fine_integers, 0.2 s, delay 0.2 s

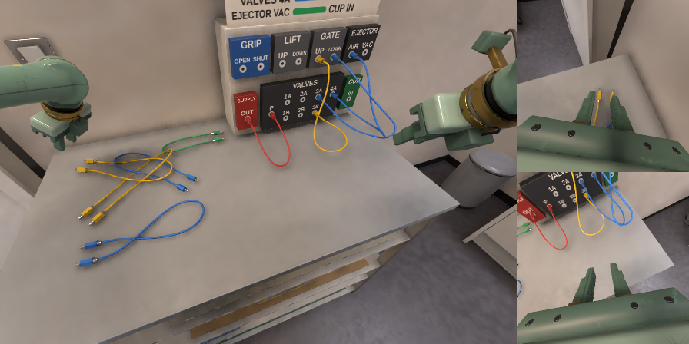R 499 -275 1050, 57 5 -82, 9 -100 0, 28. L 631 504 938, 12 56 -82, 98 -21 0, 28. Base. Head 0 46. Camera 184 0 1286, 69 0 -72, 0 -100 0
49899,-27538,104968,-29685,-1415,-9334,2781,63115,50360,93813,-20826,-16860,-6593,2782,0,0,0,-5,8027

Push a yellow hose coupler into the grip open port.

49880,-27545,104977,-29677,-1418,-9333,2780,63861,51839,88278,-20006,-17603,-6500,2782,2,3,0,-5,8010
